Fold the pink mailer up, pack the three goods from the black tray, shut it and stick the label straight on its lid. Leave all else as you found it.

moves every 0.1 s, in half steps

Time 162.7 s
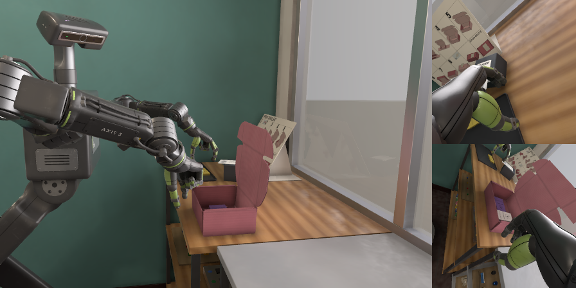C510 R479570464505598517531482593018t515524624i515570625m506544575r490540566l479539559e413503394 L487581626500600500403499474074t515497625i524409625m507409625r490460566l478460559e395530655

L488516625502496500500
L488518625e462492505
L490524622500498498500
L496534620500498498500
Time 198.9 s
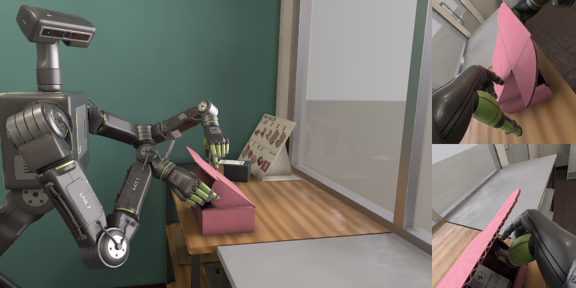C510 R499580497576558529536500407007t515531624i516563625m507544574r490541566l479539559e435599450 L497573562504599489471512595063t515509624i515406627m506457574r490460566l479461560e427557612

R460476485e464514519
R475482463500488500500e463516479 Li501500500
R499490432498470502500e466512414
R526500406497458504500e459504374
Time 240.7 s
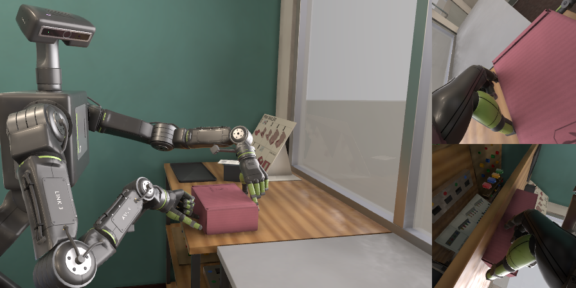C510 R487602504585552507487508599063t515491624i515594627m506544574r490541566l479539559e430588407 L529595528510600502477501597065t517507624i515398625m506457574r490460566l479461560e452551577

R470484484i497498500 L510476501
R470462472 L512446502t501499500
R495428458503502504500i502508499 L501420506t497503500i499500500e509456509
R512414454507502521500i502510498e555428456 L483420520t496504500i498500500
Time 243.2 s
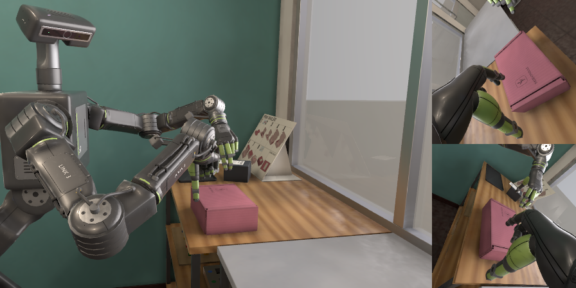C510 R489569488502597526507474596067t515491624i515603625m506544574r490541566l479539559e450562398 L506571560510599502473501596096t515512623i523396625m506400626r490460566l479461560e433545612

hold
hold
R519498473494498497500t500513501i500485501 L497500557484482488500t500483501i500511500m500512500
R542498448489496493500 L496500611469464476500m500513500
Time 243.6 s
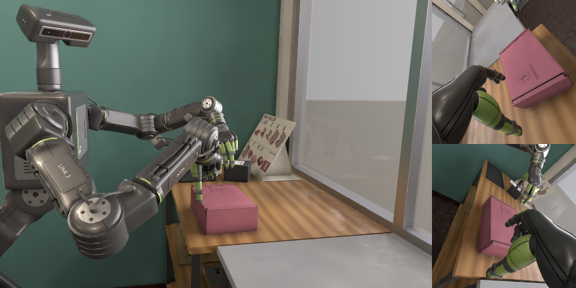C510 R492569483503597523506477597057t515497625i515594626m506544574r490541566l479539559e450561397 L507571568516599495464510593087t516504624i523403626m506401625r490460566l479461560e429547614

R547494441487496494500t500512500i500488500 L494500636462456473500t499485501i500511500m500512500
R547496439485496494500t500508499i500490499 L493500634462458473500t499488500i501510500m500512500
R548496437485496492500t500509500i500489500 L495502632464458474500t500486500i500512500m500512500
R550498435485496492500t500512500i500488500 L497504628466458474500t500487500i500511500m500512500
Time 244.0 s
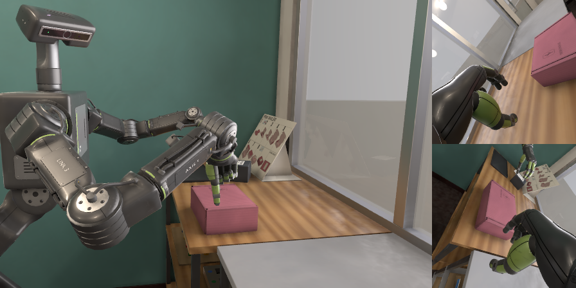C510 R503569469508599513501487599037t515510625i515580625m506544574r490541566l479539559e451557395 L508571596539589477443543570055t515487624i524417626m506416625r490460566l479461560e407554626

R548498435485496494500t500511500i500490500 L496504626466458472500t500489500i500511500m500512500e427522514
R548496437487496494500t500510500i500495500 L494504626464458472500t500492500i500512500m500512500
R548494437487496492500t500501500i501496500 L494502626464458474500t501493499i500505499m500504499r500500499l500500499
R543496442487496492500t501513497i502483496m500500498r500500498l500501498 L497504615467460476500t500499500i500504500m500503500r499500500l500499500
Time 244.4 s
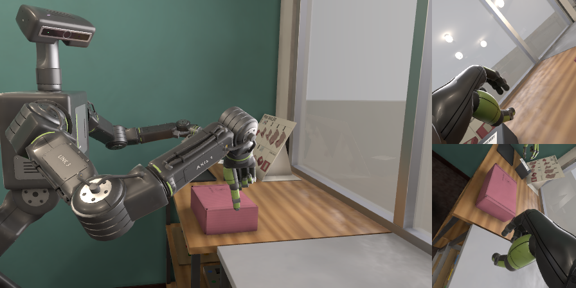C510 R514568455513599504498497600024t515519625i516572625m506544574r490541566l479539559e453553395 L508571624563572471437570534034t515476624i524428625m506427625r490460566l479461559e394560627

R526498464491498495500t500503499i500496499m499500500r500499500l500501500 L499504569480474484500t501493498i500505499m500505499r500500499l500500499
R508498487496500499500t501517496i501486496m500500498r500500498l500500499 L499502520t501480495i499512498m500512497r500500497l500499498
Rt499497501i499509502m500500501r500500501l500500501 Lt500497500i500502500m500501500r501500500l501500500
Ri499508502m500500501r500500501 Lt499506502i500497501r500500501l500500501
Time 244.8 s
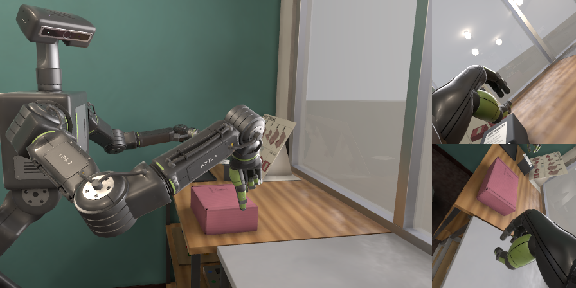C510 R516568452514599501497500600007t516530622i516561623m506544573r490540564l479539559e454551396 L509571630569567472438574525013t516464621i523436624m506435623r490460564l479461558e393564625

Rl500500501
hold
L499496496
L499496494
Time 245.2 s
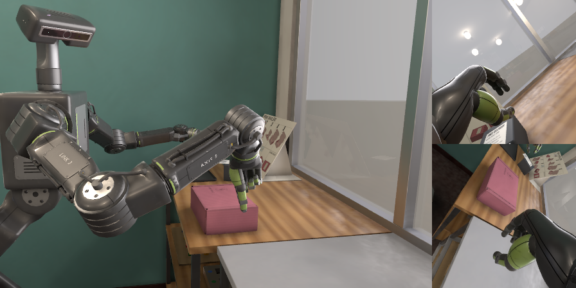C510 R516568452514599501497500600020t515523624i515571625m506544574r490540566l478539559e454551396 L509571630569567472438574525030t515476625i523430625m506430625r490460566l478461560e393564625

L499496494
hold
hold
hold
B501501504
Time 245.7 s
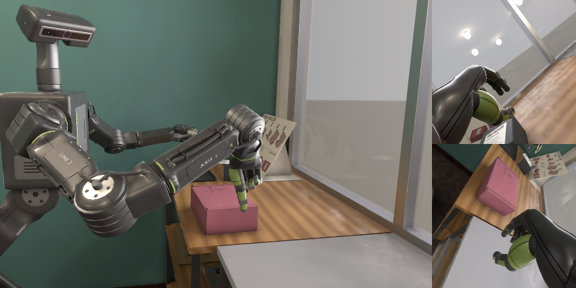C510 R516568452514599501497500600020t515522624i515571625m506544574r490540566l478539559e454551396 L509571629569567472438574525031t515476625i523430625m506430625r490460566l478461560e393564625

B504505517
B508510535
B511513548
R499498508 B512514551
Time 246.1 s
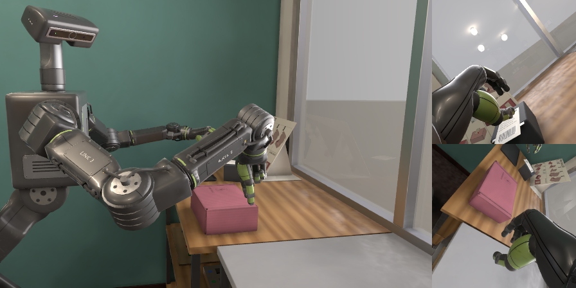C510 R521568464514599502490499600020t515522624i515571625m506544574r490540566l478539559e466551407 L501571641570567477436574521031t515476625i523430625m506430625r490460566l478461560e383564630

B510513545
B507509530
hold
hold
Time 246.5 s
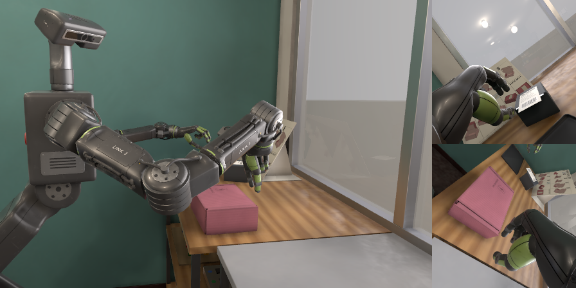C510 R527568488513599503479500598020t515522624i515571625m506544574r490540566l478539559e477551420 L487572661573567485434574513031t515476625i523430625m506430625r490460566l478461560e373564635

hold
hold
hold
hold
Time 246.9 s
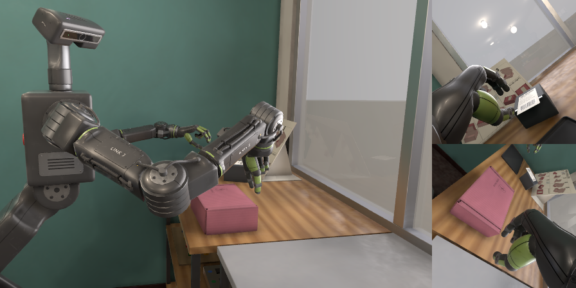C510 R527568486513599503479500598020t515522624i515571625m506544574r490540566l478539559e476551420 L487571659573567485434574514031t515476625i523430625m506430625r490460566l478461560e374564634

hold
hold
hold
hold
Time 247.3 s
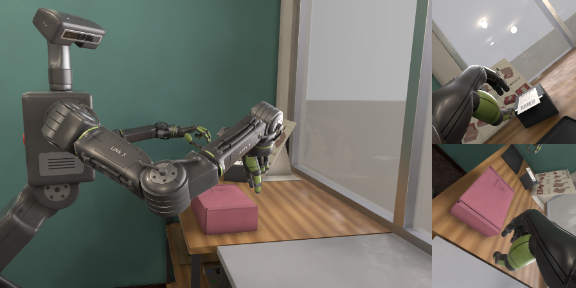C510 R527568487513599503479500598020t515522624i515571625m506544574r490540566l478539559e476551420 L487571659573567485434574513031t515476625i523430625m506430625r490460566l478461560e374564634

L509526495498500488500
L517554492497500476500
L521570491494500472500
L521562491495500474500
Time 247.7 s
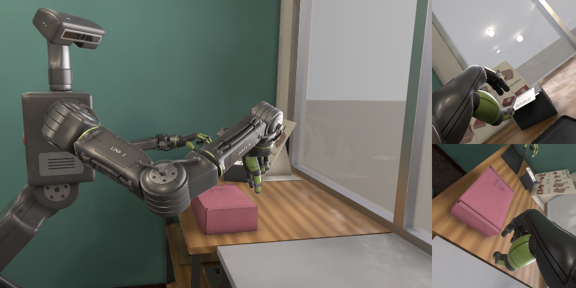C510 R527568487513599503479500598020t515522624i515571625m506544574r490540566l478539559e476551420 L491580658581556483445583511031t515476625i523430625m506430625r490460566l478461560e380575627

L513538492498500484500
hold
L498496498500500500500
hold
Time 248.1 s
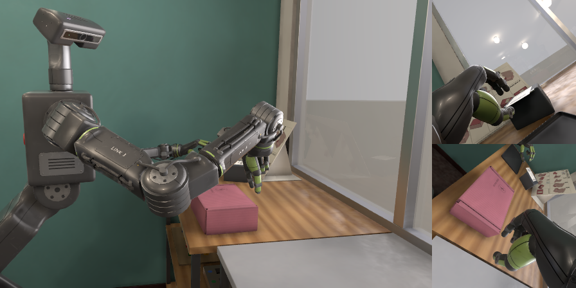C510 R527568487513599503479500598020t515522624i515571625m506544574r490540566l478539559e476551420 L493585657585550483452587510031t515476625i523430625m506430625r490460566l478461560e384579623

L502500500
L518508498
L535516493
L541514491
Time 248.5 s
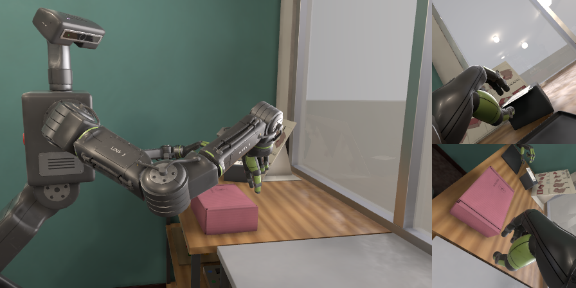C510 R527568487513599503479500598020t515522624i515571625m506544574r490540566l478539559e476551420 L497587657585550482451587510031t515476625i523430625m506430625r490460566l478461560e389579622

L537506491
L533500492
L529498492
L518498496
